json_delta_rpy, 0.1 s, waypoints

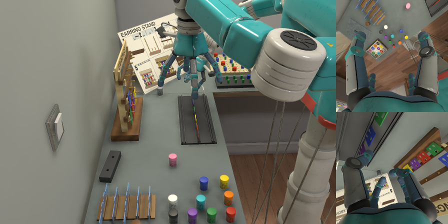R 404 -387 166, 48 -9 -87, 86 -17 49, 72, tips 0 -58 123, 1 0 119, 0 28 123, -30 0 123. L 457 120 428, 0 0 -100, 1 -100 0, 126, tips 0 73 123, 73 0 123, 0 -73 123, -73 0 123. Base. Camera 559 861 812, -5 -84 -54, -100 8 -3

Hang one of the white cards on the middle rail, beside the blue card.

{"right": {"position": {"x": -75.4, "y": -64.2, "z": -20.0}, "rotation": {"roll": 1.3, "pitch": 5.9, "yaw": 0.6}, "thumb": {"thumb_x": 0.0, "thumb_y": 0.2, "thumb_z": -0.3}, "index": {"index_x": 0.1, "index_y": 0.0, "index_z": 0.5}, "middle": {"middle_x": 0.0, "middle_y": 0.3, "middle_z": 0.1}, "ring": {"ring_x": -0.1, "ring_y": 0.0, "ring_z": 0.0}}, "left": {"position": {"x": 0.5, "y": 0.1, "z": 0.2}, "rotation": {"roll": 0.0, "pitch": -0.1, "yaw": -0.8}}, "base": {"forward": 0.0, "left": -0.1, "turn_left": 0.1}}
